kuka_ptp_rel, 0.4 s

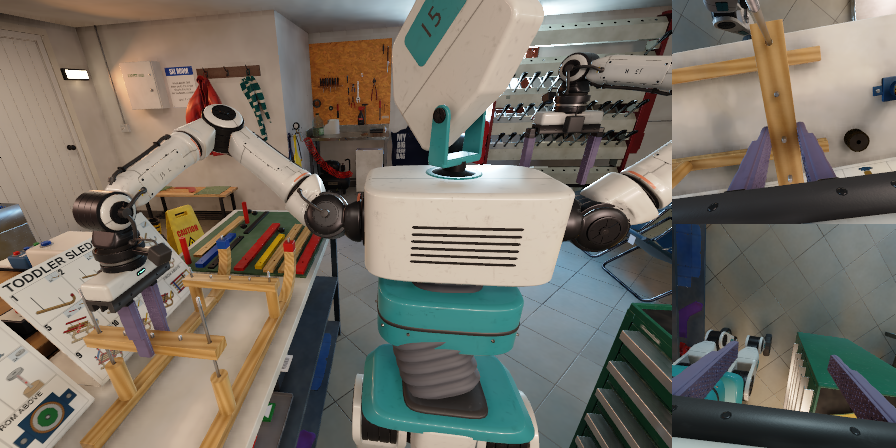R joints -2 131 33 110 -41 97 -143, 320 -300 366, 0 0 -100, 0 -100 0, 128. L joints 151 50 44 111 -121 -71 98, -154 546 190, 0 -1 -100, -100 1 0, 35. Torso joints 388. Base. Camera -530 129 602, 90 15 -40, 15 -99 -4

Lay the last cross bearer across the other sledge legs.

R: PTP_REL {A1 -0.02, A2 0.05, A3 0.03, A4 -0.12, A5 0.04, A6 0.07, A7 -0.05}
L: PTP_REL {A1 -0.49, A2 4.50, A3 5.58, A4 1.95, A5 6.13, A6 5.52, A7 -3.03}
L: GRIP(0.4)
